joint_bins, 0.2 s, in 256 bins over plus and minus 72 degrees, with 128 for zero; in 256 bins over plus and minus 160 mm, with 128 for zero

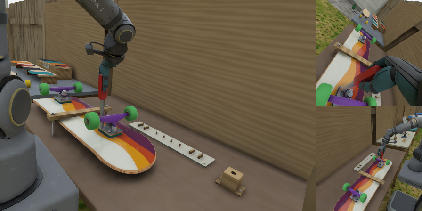R joints -52 -12 -39 124 31 49 -75, 369 153 235, 0 0 -100, 34 94 0, 22, tips 14 24 105, 19 60 107, 3 58 107. Torso joints 584. Base. Camera 33 -398 377, 72 64 -28, 68 -72 14

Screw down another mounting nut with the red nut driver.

128 128 128 128 128 128 128 20 127 129 128 128 128 128 128 128 128 128 128 128 128
